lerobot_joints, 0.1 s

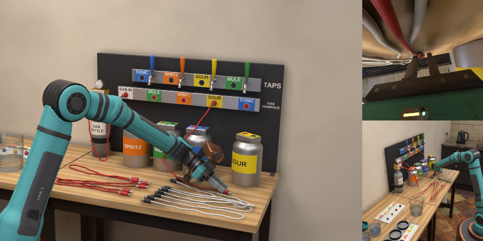R joints 45 19 104 -69 54 108, 506 -685 802, -29 -77 -57, 94 -35 0, 24. Camera -1212 -557 1493, 97 2 -24, 3 -100 3
{"j1.pos": 45.2, "j2.pos": 18.6, "j3.pos": 103.8, "j4.pos": -68.6, "j5.pos": 53.5, "j6.pos": 107.6, "grip.pos": 22}

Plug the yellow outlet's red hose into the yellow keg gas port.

{"j1.pos": 45.1, "j2.pos": 18.9, "j3.pos": 103.8, "j4.pos": -68.8, "j5.pos": 53.5, "j6.pos": 107.9, "grip.pos": 22}
